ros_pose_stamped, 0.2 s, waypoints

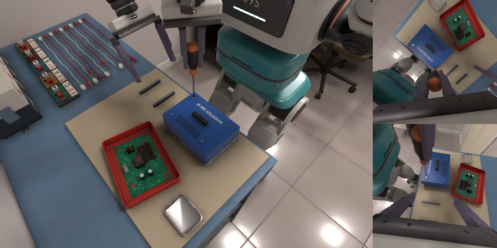R 351 -170 172, 0 50 -87, 100 0 0, 127. L 298 -51 229, 1 1 -100, 79 -62 0, 29. Base. Camera 615 302 614, -35 -45 -82, -74 67 -5
right_pose: {position: {x: 0.3512, y: -0.1701, z: 0.1721}, orientation: {x: -0.683, y: -0.683, z: -0.183, w: 0.183}}
right_gripper: {position: 0.1273}
left_pose: {position: {x: 0.2980, y: -0.0510, z: 0.2290}, orientation: {x: -0.899, y: -0.437, z: -0.005, w: 0.002}}
left_gripper: {position: 0.0288}
base: {forward: 0.0000, left: 0.0000, turn_left: 0.000}

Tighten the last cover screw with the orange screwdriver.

right_pose: {position: {x: 0.3511, y: -0.1701, z: 0.1720}, orientation: {x: -0.683, y: -0.683, z: -0.183, w: 0.184}}
left_pose: {position: {x: 0.2981, y: -0.0510, z: 0.2234}, orientation: {x: -0.890, y: -0.455, z: -0.005, w: 0.002}}
left_gripper: {position: 0.0001}
base: {forward: 0.0001, left: 0.0001, turn_left: 0.000}
